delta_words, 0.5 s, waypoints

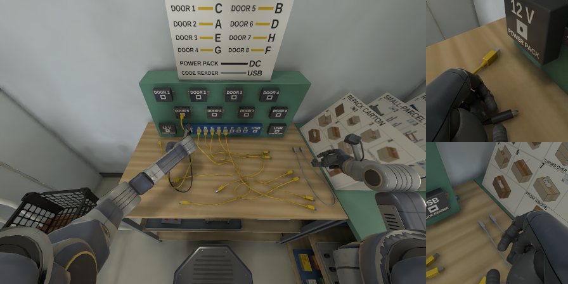R 411 474 334, -43 79 43, 78 9 62, 14, tips 17 26 107, 17 68 108, 7 43 74, -10 40 66, -21 39 60. L -205 645 524, 7 89 44, 99 0 -15, 10, tips 17 -29 106, 18 -64 108, 7 -44 74, -10 -40 66, -21 -39 59. Base. Head 0 48. Camera 647, 0 74 67, 100 0 0

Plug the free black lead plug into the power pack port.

R right 0 close 1t500500500i500500500m500500500r500499500l500500500 L down 2 close 10t500494500i501510500m500500500r500500500l499500500 B500500500
